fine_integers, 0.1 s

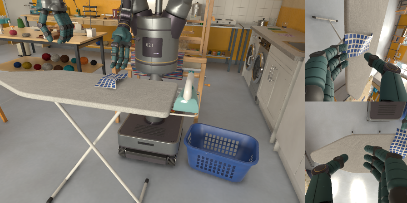R 560 -484 1101, 0 1 -100, 0 100 1, 60, tips 0 -45 232, 37 42 235, 0 43 235, -37 43 235. L 471 -157 963, 69 3 -72, 72 6 69, 60, tips 0 45 232, 37 -43 234, 0 -43 235, -37 -43 235. Camera 1642 345 1340, -87 -19 -46, -23 97 3
56018,-48416,110095,-57,-31384,-106,5958,0,-4536,23219,3685,4242,23466,0,4252,23465,-3685,4300,23460,47127,-15708,96250,17060,18413,7167,5990,0,4524,23184,3685,-4259,23447,0,-4296,23489,-3685,-4271,23480

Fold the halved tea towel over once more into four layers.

56038,-48417,110075,-63,-31384,-96,5965,0,-4580,23229,3685,4249,23459,0,4258,23458,-3685,4265,23452,45852,-15709,93329,17506,17571,7451,6018,0,4527,23175,3685,-4274,23524,0,-4301,23483,-3685,-4274,23473
